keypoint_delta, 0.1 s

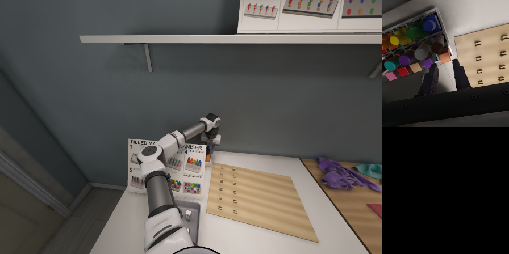R 115 578 569, 0 100 0, 97 0 -25, 27. Base. Camera 712, 0 57 82, 100 0 0

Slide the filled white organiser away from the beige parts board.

R504494503502500507498500493 B500500500
